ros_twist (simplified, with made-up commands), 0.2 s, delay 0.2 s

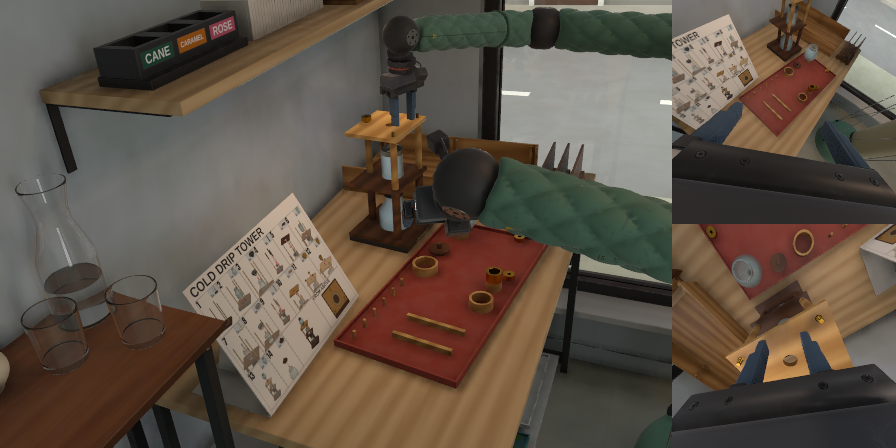R 902 -172 350, 1 0 -100, 61 79 0, 45. L 760 486 431, 17 -75 -64, -97 -22 0, 110. Camera 710 1385 927, 21 -85 -49, -98 -20 -9

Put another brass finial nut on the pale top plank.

right_twist: {linear: {x: -0.206, y: 0.100, z: -0.036}, angular: {x: 0.01, y: 0.00, z: 0.46}}
right_gripper: {position: 0.045}
left_twist: {linear: {x: 0.002, y: -0.001, z: -0.001}, angular: {x: 0.00, y: 0.00, z: 0.00}}
left_gripper: {position: 0.110}
